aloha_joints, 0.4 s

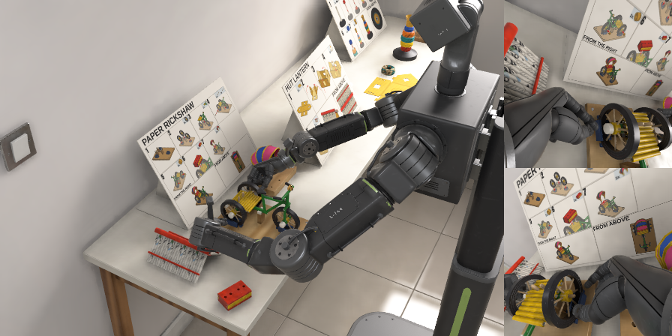R joints 37 29 -66 82 57 -19 73, 543 19 834, -6 89 -44, 97 -5 -24, 18, tips 13 18 104, 12 61 106, 5 37 62, -8 34 55, -18 34 48. L joints 37 44 -51 67 109 -50 27, 549 196 834, -24 -89 -39, -85 0 53, 0, tips 8 -39 102, 17 -39 104, 5 -37 58, -8 -35 51, -18 -34 46. Torso joints 760. Base. Camera -133 1268 1984, 39 -70 -60, -88 -48 0
[0.650, 0.761, -0.896, 1.171, 1.909, -0.871, 0.475, 0.00, 0.008, -0.039, 0.102, 0.017, -0.039, 0.104, 0.005, -0.037, 0.058, -0.008, -0.035, 0.051, -0.018, -0.034, 0.046, 0.654, 0.500, -1.154, 1.433, 0.993, -0.328, 1.274, 0.23, 0.013, 0.018, 0.104, 0.012, 0.061, 0.106, 0.005, 0.037, 0.062, -0.008, 0.034, 0.055, -0.018, 0.034, 0.048, 0.760, 0.000, 0.000, 0.000]

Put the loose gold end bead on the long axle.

[0.650, 0.761, -0.896, 1.171, 1.909, -0.871, 0.475, 0.00, 0.011, -0.041, 0.102, 0.017, -0.040, 0.104, 0.005, -0.037, 0.058, -0.008, -0.034, 0.051, -0.018, -0.034, 0.046, 0.646, 0.472, -1.138, 1.424, 0.954, -0.345, 1.294, 0.21, 0.013, 0.019, 0.104, 0.013, 0.061, 0.106, 0.005, 0.037, 0.062, -0.008, 0.034, 0.055, -0.017, 0.033, 0.050, 0.760, 0.000, 0.000, 0.000]
